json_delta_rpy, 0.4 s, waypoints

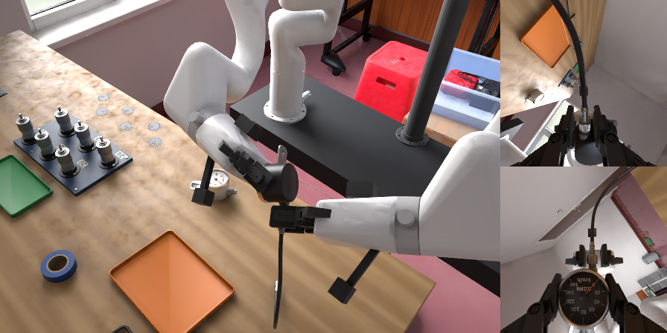R 536 46 253, 15 99 1, -61 10 -78, 58. L 550 104 228, 43 -85 -30, 57 -1 82, 27. Camera 881 355 730, -51 -52 -69, -71 70 0

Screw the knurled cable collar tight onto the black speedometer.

{"right": {"position": {"x": 2.2, "y": 7.2, "z": 11.3}, "rotation": {"roll": -24.7, "pitch": -13.0, "yaw": 18.3}, "grip": 0.55}, "left": {"position": {"x": 6.1, "y": -2.0, "z": 6.2}, "rotation": {"roll": 20.8, "pitch": 18.9, "yaw": -12.2}}}
